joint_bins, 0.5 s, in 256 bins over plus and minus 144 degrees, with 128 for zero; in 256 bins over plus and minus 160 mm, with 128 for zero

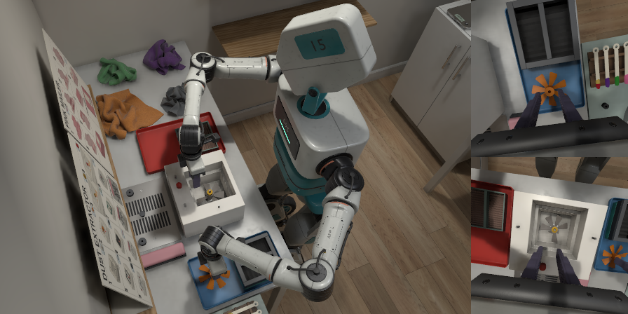R joints 97 13 -90 87 -83 92 -111, 456 -6 156, 0 0 -100, -10 100 0, 35. L joints 100 55 -110 102 -87 77 -129, 460 291 64, 0 0 -100, -9 100 0, 44. Torso joints 338. Base. Camera 541 709 1386, -17 -52 -84, -96 26 3

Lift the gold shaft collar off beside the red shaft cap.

124 129 124 138 124 123 136 76 128 128 128 128 128 128 128 88 128 128 128 128
